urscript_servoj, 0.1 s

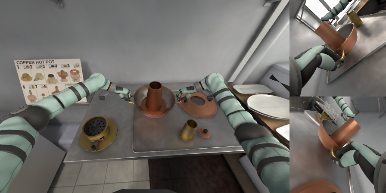R joints 56 37 -16 54 124 -103 -41, 598 -219 950, 4 25 -97, 14 96 25, 0, tips 14 39 102, 21 43 105, 5 40 104. L joints 70 44 -60 64 140 -66 -47, 595 102 951, 4 -25 -97, -16 95 -25, 0, tips 13 -39 102, 21 -43 105, 5 -39 103. Torso joints 271. Base. Head 0 37. Camera 136 -2 1404, 74 0 -68, 0 -100 0
servoj([0.9814, 0.6425, -0.2853, 0.9485, 2.1728, -1.7982, -0.7094]) # right
rq_move(255) # right
set_thumb([0.014, 0.039, 0.102]) # right
set_index([0.021, 0.043, 0.105]) # right
set_middle([0.005, 0.040, 0.104]) # right
servoj([1.2259, 0.7650, -1.0549, 1.1131, 2.4443, -1.1432, -0.8218]) # left
rq_move(255) # left
set_thumb([0.013, -0.039, 0.102]) # left
set_index([0.021, -0.043, 0.105]) # left
set_middle([0.005, -0.039, 0.103]) # left
set_torso([0.271])
set_base([0.000, 0.000, 0.0000])
set_head([0.0016, 0.6409])

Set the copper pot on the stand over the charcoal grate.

servoj([0.9414, 0.6561, -0.3028, 1.1316, 2.1704, -1.7644, -0.5926]) # right
set_thumb([0.018, 0.068, 0.083]) # right
set_index([0.015, 0.025, 0.095]) # right
set_middle([0.003, 0.025, 0.093]) # right
servoj([1.1930, 0.8999, -1.0336, 1.2747, 2.4594, -1.1317, -0.7796]) # left
set_thumb([0.018, -0.068, 0.084]) # left
set_index([0.015, -0.026, 0.096]) # left
set_middle([0.004, -0.026, 0.094]) # left
set_torso([0.272])
set_base([0.000, 0.000, -0.0007])
set_head([-0.0003, 0.6423])
